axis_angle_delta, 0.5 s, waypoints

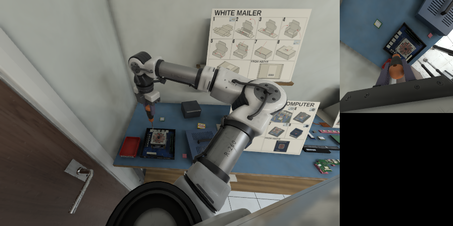R 654 -42 243, 0 -1 -100, -82 -57 1, 31. Base. Head -16 45. Camera 247 -23 622, 68 -20 -71, -28 -96 0

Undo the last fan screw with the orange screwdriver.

position: 0.3 0.2 -0.2; rotation: 0.00 0.01 1.00 66.0; gripper: 2.1
base: 0.0 0.0 0.0
head: 0.1 0.0
